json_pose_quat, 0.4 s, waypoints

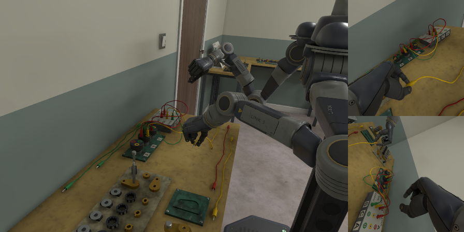R 534 -142 1048, 56 19 -80, 14 94 32, 8, tips 15 30 124, 15 63 126, 6 43 74, -10 40 66, -21 39 59. L 411 209 922, 0 -23 -97, -99 16 -4, 0, tips 15 -35 124, 16 -56 125, 6 -45 63, -10 -42 56, -22 -42 51. Base. Camera 268 914 1333, 28 -87 -40, -94 -33 6
{"right": {"position": [0.534, -0.142, 1.048], "rotation": [0.282, 0.116, 0.943, 0.135], "gripper": 0.008, "thumb": [0.015, 0.030, 0.124], "index": [0.015, 0.063, 0.126], "middle": [0.006, 0.043, 0.074], "ring": [-0.010, 0.040, 0.066], "little": [-0.021, 0.039, 0.059]}, "left": {"position": [0.411, 0.209, 0.922], "rotation": [0.073, 0.641, -0.759, 0.088], "gripper": 0.000, "thumb": [0.015, -0.035, 0.124], "index": [0.016, -0.056, 0.125], "middle": [0.006, -0.045, 0.063], "ring": [-0.010, -0.042, 0.056], "little": [-0.022, -0.042, 0.051]}, "base": [0.000, 0.000, 0.000]}

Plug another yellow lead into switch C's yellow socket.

{"right": {"position": [0.546, -0.104, 1.058], "rotation": [0.284, 0.114, 0.942, 0.136], "thumb": [0.015, 0.031, 0.125], "index": [0.015, 0.062, 0.125], "middle": [0.007, 0.044, 0.074]}, "left": {"position": [0.443, 0.156, 0.942], "rotation": [0.150, 0.561, -0.795, 0.175], "thumb": [0.016, -0.047, 0.121], "index": [0.018, -0.046, 0.121], "middle": [0.006, -0.044, 0.063], "ring": [-0.011, -0.043, 0.055]}}
